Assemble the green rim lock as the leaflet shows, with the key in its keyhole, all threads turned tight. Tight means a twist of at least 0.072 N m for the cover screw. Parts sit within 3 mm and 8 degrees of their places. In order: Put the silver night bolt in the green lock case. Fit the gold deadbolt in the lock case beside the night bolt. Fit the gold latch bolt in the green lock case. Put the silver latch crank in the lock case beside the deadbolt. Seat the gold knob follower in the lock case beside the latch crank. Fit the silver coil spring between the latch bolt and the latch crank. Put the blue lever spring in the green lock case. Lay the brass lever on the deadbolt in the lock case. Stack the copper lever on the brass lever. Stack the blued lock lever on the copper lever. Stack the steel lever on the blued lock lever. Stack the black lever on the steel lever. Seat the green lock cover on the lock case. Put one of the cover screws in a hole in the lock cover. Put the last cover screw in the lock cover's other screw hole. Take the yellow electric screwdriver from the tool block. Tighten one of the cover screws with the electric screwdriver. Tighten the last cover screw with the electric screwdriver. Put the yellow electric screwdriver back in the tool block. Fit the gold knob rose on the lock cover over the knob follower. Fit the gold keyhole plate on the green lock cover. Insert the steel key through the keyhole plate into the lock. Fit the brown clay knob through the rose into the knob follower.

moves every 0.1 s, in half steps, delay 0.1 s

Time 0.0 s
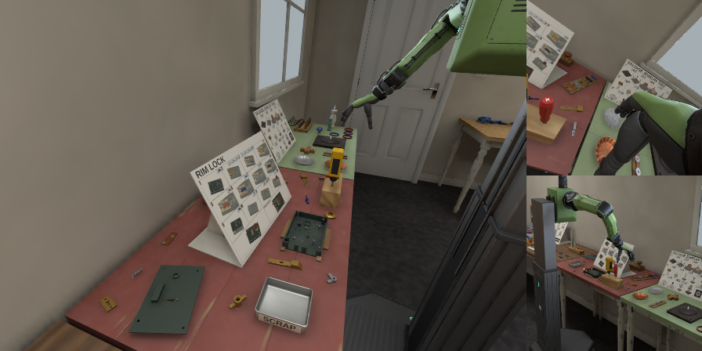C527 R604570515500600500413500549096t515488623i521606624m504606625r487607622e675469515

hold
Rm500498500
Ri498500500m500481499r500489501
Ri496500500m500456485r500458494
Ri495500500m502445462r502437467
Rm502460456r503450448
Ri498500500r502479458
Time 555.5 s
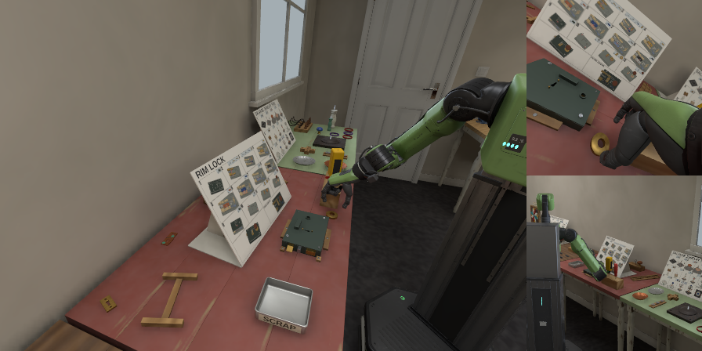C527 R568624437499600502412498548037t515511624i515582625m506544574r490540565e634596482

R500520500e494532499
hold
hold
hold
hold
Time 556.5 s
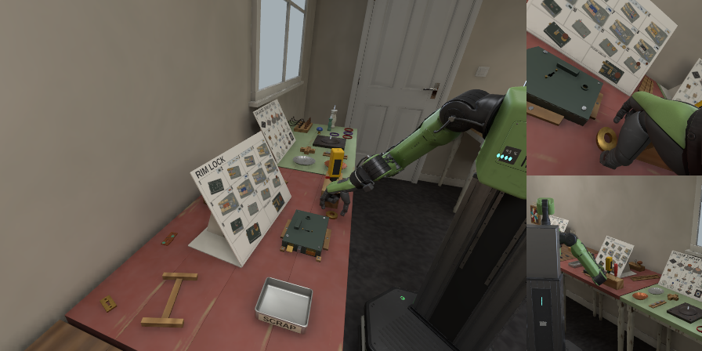C527 R568632438500600500414500551037t515511624i515582625m506544574r490540565e635601481

R500516500500492500500
hold
Rt500501500
hold
Rt499501500
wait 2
Rt500505500i500495500
hold
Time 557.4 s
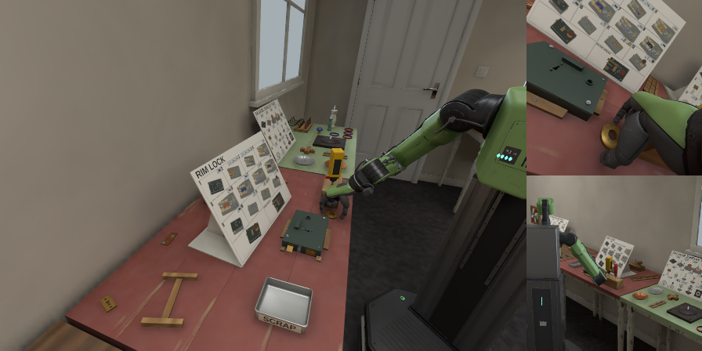C527 R568634438500600500412500548037t515511624i515582625m506544574r490540565e637600482

Ri500495500
Rt500504500i500495500
Rt500504500i500495500
Rt500504500i500495500
Rt500504500i500495500
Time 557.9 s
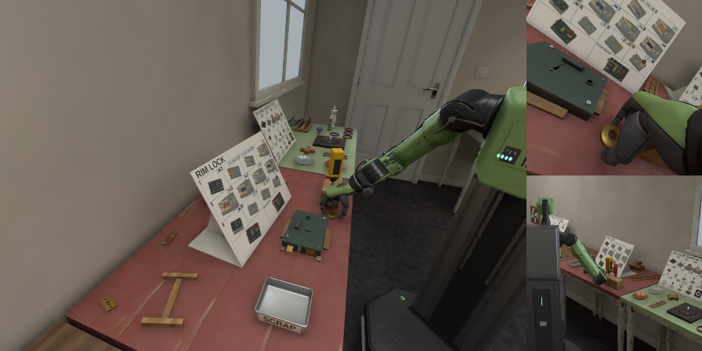C527 R568634437500600500412500548029t515516625i515575625m506544574r490540565e637601482

Rt500505500i500495500
Rt500505500i500495500
Rt500505500i500495500
Rt500504499i501496499
Rt500508498i501492498m500500498r500501498
Rt501512498i502488498m500500497r500500497
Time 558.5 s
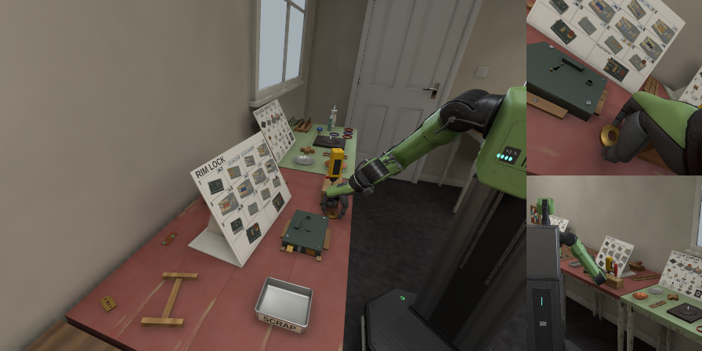C527 R568634438500600500412500548025t515518624i515573625m507544573r490540565e636600482

Rm500500497r500500497
R500500500500502500500i501488498m500500497r500500497
R500496500500504500500m500500497r500500497
R500490500500506500500m500500497
R501482498500508500500m500500497r500501497
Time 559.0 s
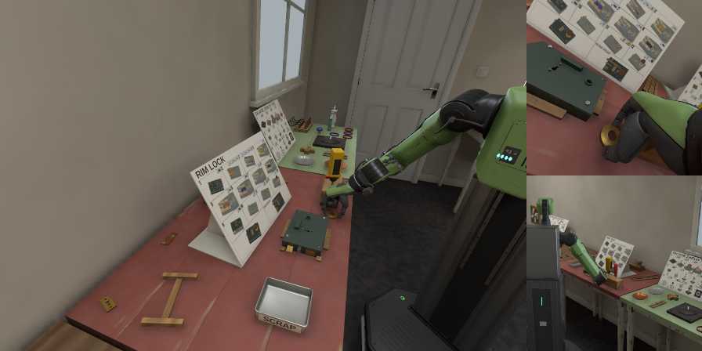C527 R567634438500600500413500549024t515519624i515572625m507544569r490540560e636601482

R501476498500512500500
R500472500500514500500m500500497r500501497
R500478500500510500500
hold
R500498500500502500500m500501498r500501499
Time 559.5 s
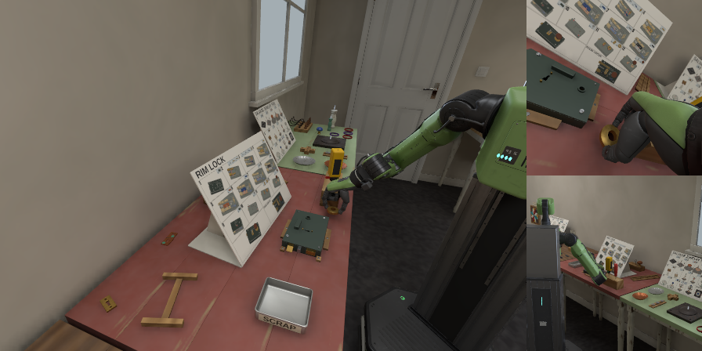C527 R568628438500600500418500557024t515519624i515572625m507544565r490542557e633602480

hold
hold
R500494500500502500500
R500490500
R504488500500496504500
